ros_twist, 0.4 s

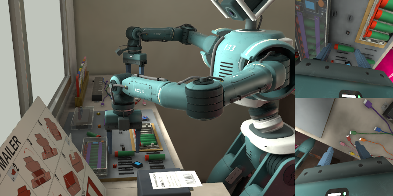R 403 -401 132, 0 0 -100, 67 -74 0, 70. L 481 172 38, 0 0 -100, -100 1 0, 73. Base. Camera 517 1170 485, -10 -96 -27, -99 11 0

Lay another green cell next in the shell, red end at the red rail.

right_twist: {linear: {x: 0.000, y: 0.000, z: 0.000}, angular: {x: 0.00, y: 0.00, z: 0.00}}
right_gripper: {position: 0.070}
left_twist: {linear: {x: 0.000, y: 0.001, z: 0.000}, angular: {x: 0.00, y: 0.00, z: 0.00}}
left_gripper: {position: 0.033}
cmd_vel: {linear: {x: 0.000, y: 0.000}, angular: {z: 0.000}}
